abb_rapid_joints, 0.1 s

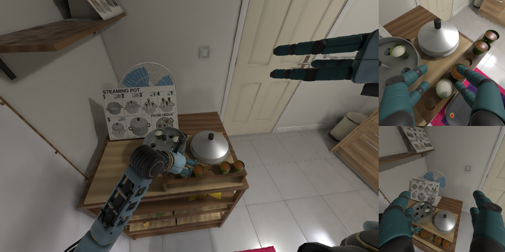R joints 30 67 40 142 -90 91 -57, 368 -280 564, 91 30 -29, 30 -95 -3, 112, tips 19 -66 131, 19 66 131, -19 66 131, -19 -66 131. L joints 18 6 -41 119 19 -87 90, 439 -58 174, 42 -49 -76, -77 -64 -1, 52, tips 18 34 131, 19 -34 131, -19 -33 131, -19 34 131. Torso joints 802. Base. Camera 133 -17 652, 72 -13 -69, -18 -98 0
T_ROB_R: MoveAbsJ [30.0,66.6,40.3,142.3,-90.0,90.5,-57.0], vmax, fine, tool0;
T_ROB_R: g_MoveTo 111.7;
T_ROB_R: Set_thumb [18.6,-65.9,131.2];
T_ROB_R: Set_index [18.6,65.7,131.2];
T_ROB_R: Set_middle [-18.6,65.7,131.2];
T_ROB_R: Set_ring [-18.6,-65.7,131.2];
T_ROB_L: MoveAbsJ [17.6,5.8,-40.6,118.9,19.1,-86.7,89.9], vmax, fine, tool0;
T_ROB_L: g_MoveTo 51.8;
T_ROB_L: Set_thumb [18.4,34.2,130.6];
T_ROB_L: Set_index [18.6,-33.8,131.0];
T_ROB_L: Set_middle [-18.6,-33.5,130.8];
T_ROB_L: Set_ring [-18.6,34.2,130.7];
Set_torso [801.6];
Set_base [0.0,0.0,0.0];

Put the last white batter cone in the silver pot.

T_ROB_R: MoveAbsJ [29.9,66.6,40.2,142.3,-90.2,90.4,-57.0], vmax, fine, tool0;
T_ROB_L: MoveAbsJ [15.9,6.4,-41.6,119.7,17.9,-86.2,90.7], vmax, fine, tool0;
T_ROB_L: g_MoveTo 52.0;
T_ROB_L: Set_thumb [18.4,33.5,130.6];
T_ROB_L: Set_index [18.6,-34.1,131.0];
T_ROB_L: Set_middle [-18.6,-33.0,130.8];
T_ROB_L: Set_ring [-18.6,34.5,130.7];
Set_base [0.0,0.1,0.0];
